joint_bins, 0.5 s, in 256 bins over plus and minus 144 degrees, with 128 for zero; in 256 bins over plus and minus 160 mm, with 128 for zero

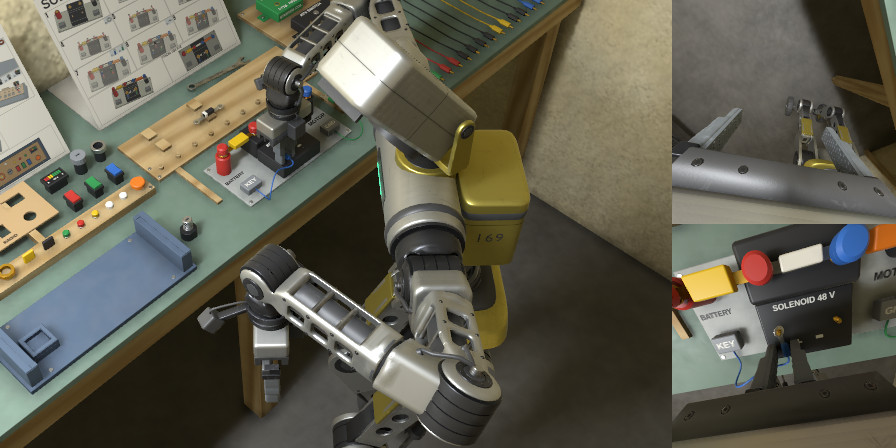R joints 48 89 -59 140 -98 83 96, 267 -305 914, -1 2 -100, -71 -71 0, 19. L joints 1 115 23 126 -56 93 -138, 293 312 1115, 0 0 -100, 0 -100 0, 110. Torso joints 413. Base. Camera 277 1031 2279, -6 -64 -76, -100 5 4

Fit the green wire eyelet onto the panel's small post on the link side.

130 135 129 128 135 127 122 44 128 128 128 128 128 128 128 255 127 128 128 128
